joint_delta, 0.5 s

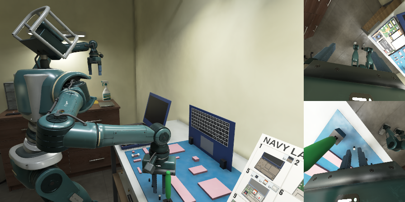R joints 102 134 -112 106 -102 80 126, 112 -610 50, 0 -1 -100, -48 88 -1, 20. L joints 142 37 -124 81 -52 99 -146, 472 250 406, 0 0 -100, 0 -100 0, 110. Torso joints 408. Base. Camera -335 -930 490, 77 60 -21, 62 -79 -1

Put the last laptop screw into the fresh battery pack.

R507493467483497472492500 B500500500
